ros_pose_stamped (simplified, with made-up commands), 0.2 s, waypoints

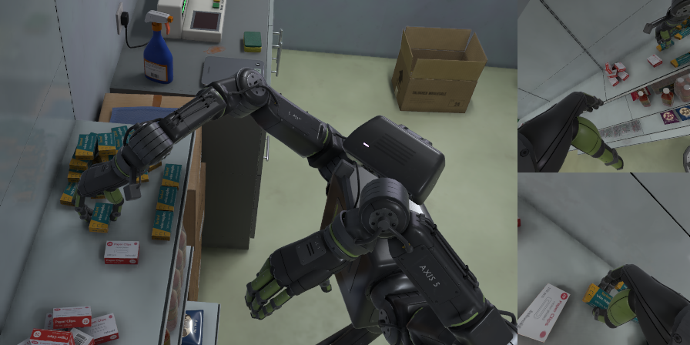R 610 -87 1279, 2 1 -100, 97 -25 1, 32, tips 15 23 124, 24 70 125, 6 70 125, -10 42 56, -22 41 51. L 328 276 1469, 0 0 -100, -100 0 0, 96, tips 15 12 123, 21 -106 124, 4 -106 125, -13 -107 122, -28 -104 102. Base. Camera 559 797 2302, -21 -67 -72, -97 22 8
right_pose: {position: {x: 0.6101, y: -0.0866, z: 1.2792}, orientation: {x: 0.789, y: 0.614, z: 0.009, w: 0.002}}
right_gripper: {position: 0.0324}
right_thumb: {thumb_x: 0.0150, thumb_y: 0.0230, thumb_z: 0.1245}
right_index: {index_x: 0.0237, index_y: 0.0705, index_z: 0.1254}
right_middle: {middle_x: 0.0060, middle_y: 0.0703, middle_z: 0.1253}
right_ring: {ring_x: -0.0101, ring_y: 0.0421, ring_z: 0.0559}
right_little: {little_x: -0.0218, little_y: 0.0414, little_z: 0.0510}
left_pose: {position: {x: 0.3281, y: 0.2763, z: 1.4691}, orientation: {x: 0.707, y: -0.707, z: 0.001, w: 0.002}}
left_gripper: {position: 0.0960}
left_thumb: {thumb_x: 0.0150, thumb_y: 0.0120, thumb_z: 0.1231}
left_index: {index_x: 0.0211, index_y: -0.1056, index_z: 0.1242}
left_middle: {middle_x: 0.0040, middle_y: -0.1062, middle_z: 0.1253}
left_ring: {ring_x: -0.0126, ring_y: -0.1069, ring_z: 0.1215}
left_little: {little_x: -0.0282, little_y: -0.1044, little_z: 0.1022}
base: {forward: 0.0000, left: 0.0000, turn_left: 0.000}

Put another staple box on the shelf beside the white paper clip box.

right_pose: {position: {x: 0.6097, y: -0.0868, z: 1.2689}, orientation: {x: 0.789, y: 0.614, z: 0.012, w: 0.005}}
right_gripper: {position: 0.0174}
right_thumb: {thumb_x: 0.0153, thumb_y: 0.0333, thumb_z: 0.1224}
right_index: {index_x: 0.0232, index_y: 0.0654, index_z: 0.1245}
right_middle: {middle_x: 0.0066, middle_y: 0.0650, middle_z: 0.1243}
right_ring: {ring_x: -0.0103, ring_y: 0.0423, ring_z: 0.0559}
right_little: {little_x: -0.0212, little_y: 0.0410, little_z: 0.0518}
left_pose: {position: {x: 0.3282, y: 0.2755, z: 1.4693}, orientation: {x: 0.707, y: -0.707, z: 0.001, w: 0.002}}
base: {forward: 0.0000, left: 0.0001, turn_left: 0.000}
